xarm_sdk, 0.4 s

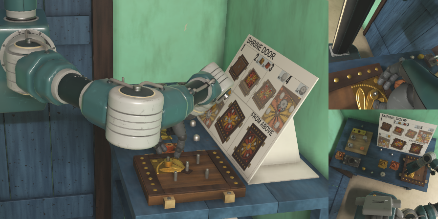R 381 -170 64, 1 0 -100, -61 79 0, 29, tips 14 24 124, 24 69 125, 5 68 125, -10 42 58, -22 41 53. Base. Camera 37 -1331 653, 25 89 -37, 97 -26 3
arm.set_servo_cartesian([380.9, -169.8, 64.4, -179.8, 0.2, -142.3])
arm.set_gripper_position(260)
arm.move_thumb(14.5, 24.1, 124.3)
arm.move_index(24.3, 69.0, 125.2)
arm.move_middle(5.4, 68.0, 125.2)
arm.move_ring(-10.0, 42.4, 58.2)
arm.move_little(-22.1, 40.8, 52.7)
base.move(0.0, 0.0, 0.0)

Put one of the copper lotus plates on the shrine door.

arm.set_servo_cartesian([406.7, -88.5, 92.3, -179.5, 0.0, -128.5])
arm.set_gripper_position(280)
arm.move_thumb(14.5, 23.2, 124.2)
arm.move_index(23.3, 70.0, 125.2)
arm.move_middle(6.4, 69.5, 125.1)
arm.move_ring(-9.9, 40.8, 64.3)
arm.move_little(-21.6, 39.7, 57.9)
